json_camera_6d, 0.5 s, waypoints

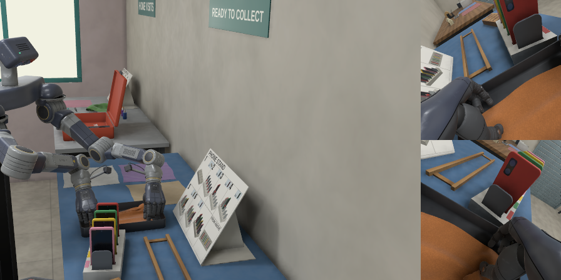R -420 314 1726, 13 94 32, 33 26 -91, 17, tips 15 25 124, 15 69 125, 6 44 74, -10 40 66, -22 39 59. L -243 302 1794, -20 96 21, -32 -26 91, 23, tips 15 -20 124, 15 -73 125, 6 -43 74, -10 -40 66, -22 -39 60. Base. Camera 820, 4 -96 -28
{"right": {"position": [-0.420, 0.314, 1.726], "rotation": [0.936, -0.222, 0.272, 0.326, 0.264, -0.908], "gripper": 0.017, "thumb": [0.015, 0.025, 0.124], "index": [0.015, 0.069, 0.125], "middle": [0.006, 0.044, 0.074], "ring": [-0.010, 0.040, 0.066], "little": [-0.022, 0.039, 0.059]}, "left": {"position": [-0.243, 0.302, 1.794], "rotation": [-0.927, -0.113, -0.356, -0.318, -0.262, 0.911], "gripper": 0.023, "thumb": [0.015, -0.020, 0.124], "index": [0.015, -0.073, 0.125], "middle": [0.006, -0.043, 0.074], "ring": [-0.010, -0.040, 0.066], "little": [-0.022, -0.039, 0.060]}, "base": [0.000, 0.000, 0.000]}

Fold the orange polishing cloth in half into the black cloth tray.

{"right": {"position": [-0.419, 0.317, 1.725], "rotation": [0.937, -0.220, 0.272, 0.326, 0.262, -0.908], "gripper": 0.008, "thumb": [0.015, 0.030, 0.124], "index": [0.015, 0.062, 0.125], "middle": [0.006, 0.044, 0.074], "ring": [-0.010, 0.040, 0.066], "little": [-0.021, 0.039, 0.059]}, "left": {"position": [-0.242, 0.305, 1.790], "rotation": [-0.927, -0.114, -0.357, -0.319, -0.262, 0.911], "gripper": 0.013, "thumb": [0.015, -0.028, 0.124], "index": [0.015, -0.067, 0.125], "middle": [0.006, -0.043, 0.074], "ring": [-0.010, -0.040, 0.066], "little": [-0.022, -0.039, 0.060]}, "base": [0.000, 0.000, 0.000]}
